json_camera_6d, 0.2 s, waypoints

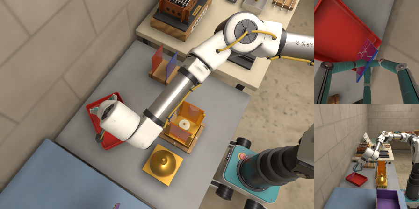R -194 13 812, -34 -9 94, -50 -83 -26, 0, tips 0 -8 199, 4 4 199, -4 4 199. Base. Camera 872, 0 -40 -92
{"arm": {"position": [-0.194, 0.013, 0.812], "rotation": [-0.796, 0.557, -0.238, -0.499, -0.826, -0.262], "gripper": 0.000, "thumb": [0.000, -0.008, 0.199], "index": [0.004, 0.004, 0.199], "middle": [-0.004, 0.004, 0.199]}, "base": [0.000, 0.000, 0.000]}

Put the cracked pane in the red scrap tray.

{"arm": {"position": [-0.179, 0.042, 0.830], "rotation": [-0.797, 0.556, -0.235, -0.501, -0.827, -0.256], "gripper": 0.008, "thumb": [0.000, 0.006, 0.194], "index": [-0.011, -0.006, 0.191], "middle": [0.011, -0.006, 0.191]}, "base": [0.000, 0.000, 0.000]}
